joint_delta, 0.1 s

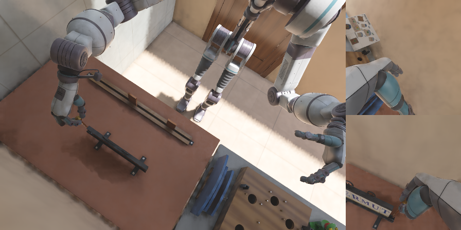R joints 58 45 -26 89 50 -74 26, 820 -380 240, 2 18 -98, 100 -7 1, 8, tips 22 45 152, 30 71 154, 5 75 154. L joints 19 20 33 134 58 -71 77, 582 365 433, 58 -81 -7, -79 -59 16, 119, tips 21 13 152, 30 -130 154, 6 -130 154. Torso joints 539. Base. Camera 911 -35 977, -38 -5 -92, -48 86 15

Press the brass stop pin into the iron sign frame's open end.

R501496495499493499502492t504528488i499483492m501487494 B500500500
